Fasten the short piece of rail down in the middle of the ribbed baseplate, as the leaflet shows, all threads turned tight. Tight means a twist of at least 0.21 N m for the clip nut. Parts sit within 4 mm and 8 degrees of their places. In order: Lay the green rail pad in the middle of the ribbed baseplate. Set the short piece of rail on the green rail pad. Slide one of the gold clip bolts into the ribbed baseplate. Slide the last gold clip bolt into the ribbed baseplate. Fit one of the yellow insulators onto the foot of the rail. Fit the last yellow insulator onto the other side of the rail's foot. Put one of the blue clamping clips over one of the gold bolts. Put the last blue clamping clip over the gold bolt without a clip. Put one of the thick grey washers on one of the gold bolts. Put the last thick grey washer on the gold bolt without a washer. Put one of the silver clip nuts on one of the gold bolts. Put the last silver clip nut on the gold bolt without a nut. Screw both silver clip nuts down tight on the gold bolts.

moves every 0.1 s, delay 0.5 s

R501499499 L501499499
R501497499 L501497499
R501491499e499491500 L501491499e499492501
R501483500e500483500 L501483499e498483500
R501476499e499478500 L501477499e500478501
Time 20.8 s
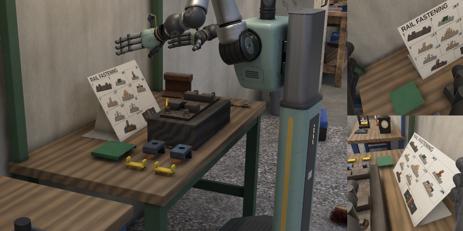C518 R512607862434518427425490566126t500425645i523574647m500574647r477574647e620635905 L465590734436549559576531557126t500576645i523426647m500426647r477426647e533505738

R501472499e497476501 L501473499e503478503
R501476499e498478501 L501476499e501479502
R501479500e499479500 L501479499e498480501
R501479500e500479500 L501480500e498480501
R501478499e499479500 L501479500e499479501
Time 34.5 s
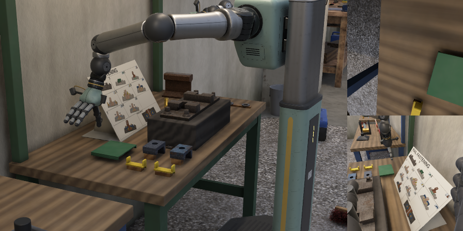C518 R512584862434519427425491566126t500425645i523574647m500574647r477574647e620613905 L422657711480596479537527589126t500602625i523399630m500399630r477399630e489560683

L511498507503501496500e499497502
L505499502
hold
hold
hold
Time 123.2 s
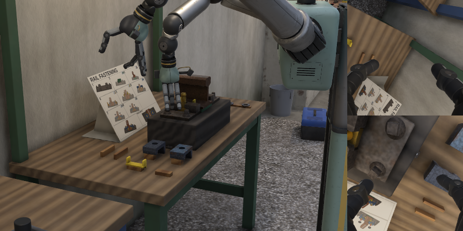C518 R496643747503600507505507400088t500446645i523601631m500552647r477601630e542540789 L454581658443582508418444494071t500546645i523398630m500456647r477398629e541515594

R494501487493517502500
R494502487493517502500
R494502487493516501500
R494502487492517500500
R494501487492517500500
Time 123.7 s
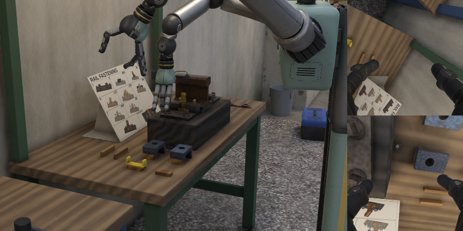C518 R491644739497600495473495404088t500446645i523601631m500552647r477601630e542545792 L454581658443582508418444494071t500546645i523398630m500456647r477398629e541515594

R494502487492517500500
R494502487492516500500
R494502487492516499500e499511501
R494502487492516499500e499511501
R494503487491516498500e500512503
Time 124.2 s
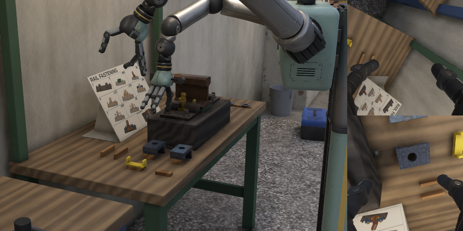C518 R487646731492598482441481421088t500446645i523601631m500552647r477601630e542552794 L454581658443582508418444494071t500546645i523398630m500456647r477398629e541515594

R494504488491516498500e500515502
R493504487491516498500
R493504487491516497500
R494506487491515497500
R494507487491515497500
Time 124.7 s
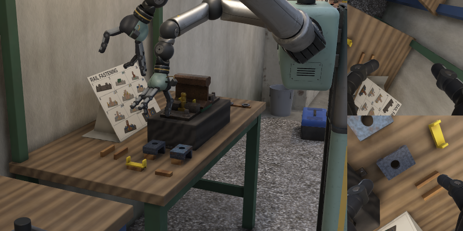C518 R483647724487595472422473444088t500446645i523601631m500552647r477601630e542558796 L454581658443582508418444494071t500546645i523398630m500456647r477398629e541515594

R494508487490515496500
R495509488490515496500
R495510489490515496500
R496513491490515495500
R496515491489514494500
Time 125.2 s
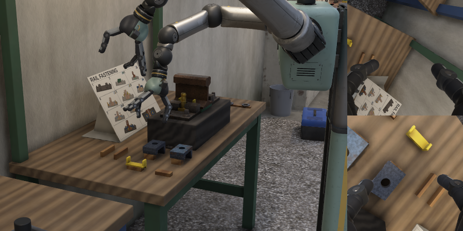C518 R479650716482590461408471474088t500446645i523601631m500552647r477601630e542567796 L454581658443582508418444494071t500546645i523398630m500456647r477398629e541515594

R496516491489513494500e503521498
R496516491490513494500e503520497
R497516490490514494500e503522496
R496516489490513494500
R496515489490512494500
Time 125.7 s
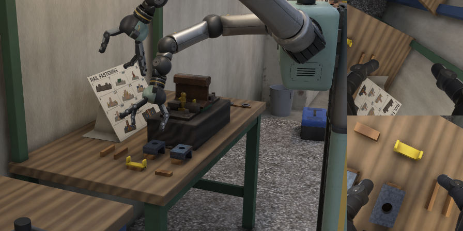C518 R475657710477584451403478507088t500446645i523601631m500552647r477601630e544579797 L454581658443582508418444494071t500546645i523398630m500456647r477398629e541515594

R498509494494507497500
hold
hold
R501499501500500500500
hold
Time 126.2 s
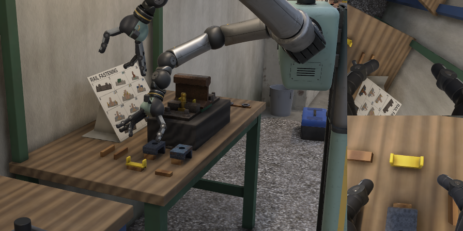C518 R472667704473576440407495536088t500446645i523601631m500552647r477601630e546590795 L454581658443582508418444494071t500546645i523398630m500456647r477398629e541515594

R501500499
R499504496498502499500
R498508493496504498500
R499506494497503498500
hold
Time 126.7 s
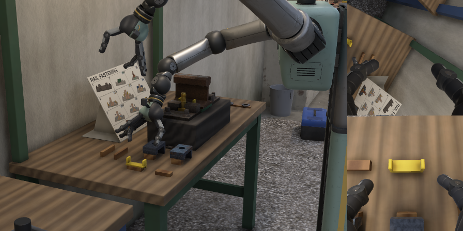C518 R472668703473575440408497538088t500446645i523601631m500552647r477601630e546592795 L454581658443582508418444494071t500546645i523398630m500456647r477398629e541515594

hold
hold
hold
R499507497500501500500
R496515492
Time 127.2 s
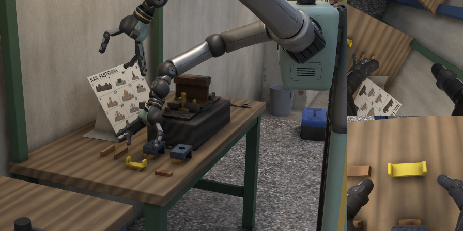C518 R471670701472573438409501541088t500446645i523601631m500552647r477601630e546595792 L454581658443582508418444494071t500546645i523398630m500456647r477398629e541515594

R495518489500501500500
R495517488
R496514489
R497512490t500502500i500502498m500499500
R497508492t500505500m500496500
R499504495t500509500m500492500
R500501499t500510500m500489500
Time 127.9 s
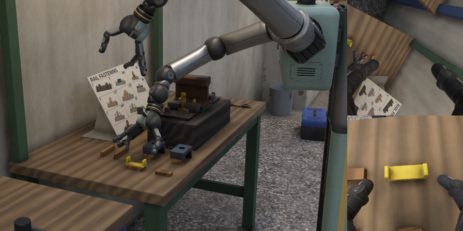C518 R468678696471573438410501543088t500446645i523601631m500552647r477601630e545599786 L454581658443582508418444494071t500546645i523398630m500456647r477398629e541515594

Rt500503500i500502498m500494500r500501499
Rt500496500m500500499
Rt500497500m500496499
Rt500507500i500500499m500482498r500499500
Rt500518499i500497502m500471495r500496503
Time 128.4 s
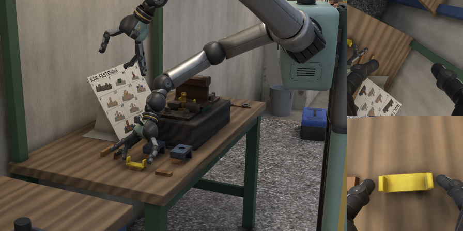C518 R467682693471573438410501543078t500451645i523600631m500547647r477601630e544601781 L454581658443582508418444494071t500546645i523398630m500456647r477398629e541515594

Rt500522497i500495504m500470493r500494505
Rt500522497i500495504r500494504
Rt500519498i500497502m500475495r500496503
Rt500516499i500497502m500479496r500497502
Rt500512499m500483497r500495503
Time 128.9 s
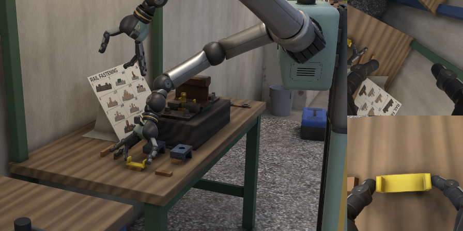C518 R467682693471573438410501543068t500452645i523597634m500538646r477597634e544601781 L454581658443582508418444494071t500546645i523398630m500456647r477398629e541515594

R501494500t500511500i500497502m500485498r500497502
R501487501t500510499i500497502m500486498r500497502e497491503
R501476501r500496502
R502466502m500485498r500498501
R503457503r500498501
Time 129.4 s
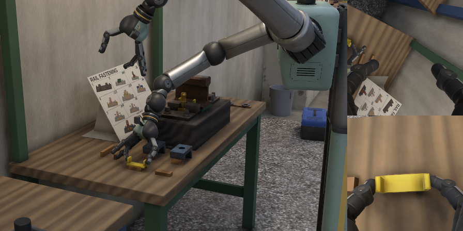C518 R467682693471573438410501543067t500453645i523590639m500538646r477591639e544601781 L454581658443582508418444494071t500546645i523398630m500456647r477398629e541515594

R503451504t500510500r500497501e498477514
R503448506e497473514
R504447507e498473513
R505447507m500486498r500496502e499474512
R505448507e499473510
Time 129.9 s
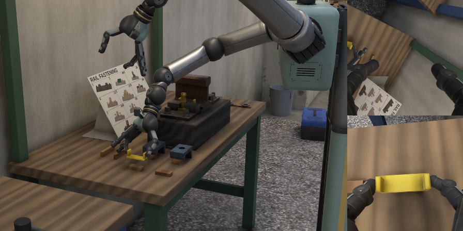C518 R467670693471573438410500543068t500453645i523587641m500539646r477585642e543594786 L454581658443582508418444494071t500546645i523398630m500456647r477398629e541515594

R505448507t500511500m500485498r500496502
R504447507m500484498
R504449508
R505448508
R505446507t500511499m500483497e501469504
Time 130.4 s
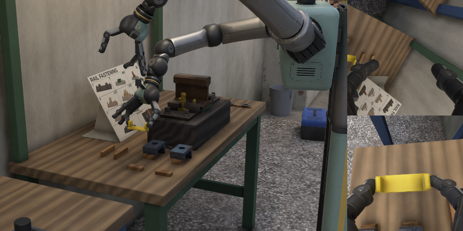C518 R468642696471573438410500543068t500453645i523587641m500539646r477581644e542580794 L454581658443582508418444494071t500546645i523398630m500456647r477398629e541515594

R505448508e501473500
R506448511501500500500e500484499
R508450515e501489501
R512456523e506491509
R516463531e510493514
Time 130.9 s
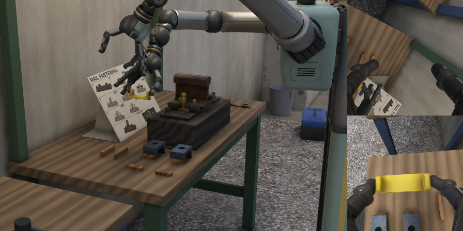C518 R471614700471573438410501543068t500453645i523587641m500539646r477578645e544565798 L454581658443582508418444494071t500546645i523398630m500456647r477398629e541515594

R521473538m500484498
R524482543
R525492546e530496534
R525497547e534497535
R525499547t500509500m500485498e538495534
